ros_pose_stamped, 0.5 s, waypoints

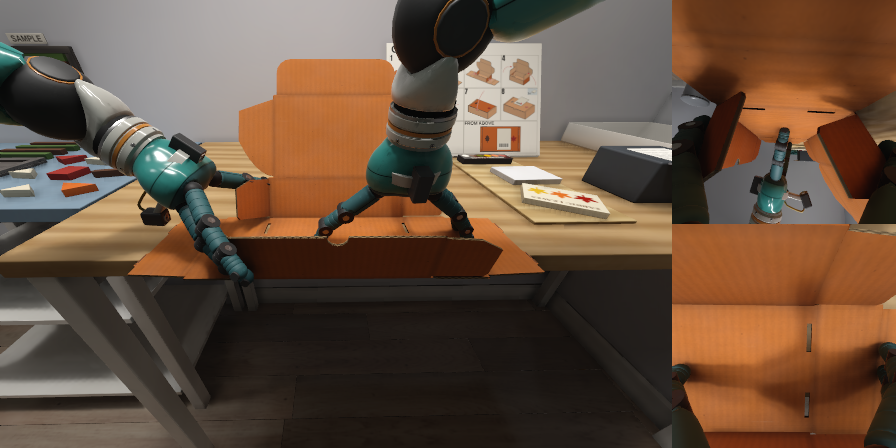R 471 -78 801, 22 0 -98, 7 -100 2, 126, tips 0 -99 128, 12 97 132, -12 99 131. L 459 89 829, 0 -78 -62, 100 0 0, 126, tips 0 99 128, 12 -81 143, -12 -101 130. Base. Head 0 32. Camera 193 0 998, 85 0 -53, 0 -100 0
right_pose: {position: {x: 0.4706, y: -0.0783, z: 0.8009}, orientation: {x: 0.993, y: 0.035, z: 0.109, w: 0.005}}
right_gripper: {position: 0.1261}
right_thumb: {thumb_x: 0.0000, thumb_y: -0.0990, thumb_z: 0.1283}
right_index: {index_x: 0.0115, index_y: 0.0969, index_z: 0.1321}
right_middle: {middle_x: -0.0115, middle_y: 0.0987, middle_z: 0.1309}
left_pose: {position: {x: 0.4589, y: 0.0895, z: 0.8291}, orientation: {x: 0.635, y: 0.638, z: -0.308, w: 0.308}}
left_gripper: {position: 0.1261}
left_thumb: {thumb_x: 0.0000, thumb_y: 0.0993, thumb_z: 0.1278}
left_index: {index_x: 0.0115, index_y: -0.0813, index_z: 0.1428}
left_middle: {middle_x: -0.0115, middle_y: -0.1007, middle_z: 0.1301}
base: {forward: 0.0000, left: 0.0000, turn_left: 0.000}
head: {pan: -0.001, tilt: 0.557}

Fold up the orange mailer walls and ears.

right_pose: {position: {x: 0.4604, y: -0.0877, z: 0.8360}, orientation: {x: 0.996, y: -0.007, z: 0.086, w: -0.019}}
right_thumb: {thumb_x: 0.0000, thumb_y: -0.0920, thumb_z: 0.1343}
right_index: {index_x: 0.0115, index_y: 0.0915, index_z: 0.1352}
right_middle: {middle_x: -0.0115, middle_y: 0.0938, middle_z: 0.1349}
left_pose: {position: {x: 0.4600, y: 0.0887, z: 0.8329}, orientation: {x: 0.634, y: 0.638, z: -0.310, w: 0.309}}
left_thumb: {thumb_x: 0.0000, thumb_y: 0.0933, thumb_z: 0.1323}
left_index: {index_x: 0.0115, index_y: -0.0739, index_z: 0.1457}
left_middle: {middle_x: -0.0115, middle_y: -0.0935, middle_z: 0.1352}
base: {forward: 0.0000, left: -0.0001, turn_left: 0.000}
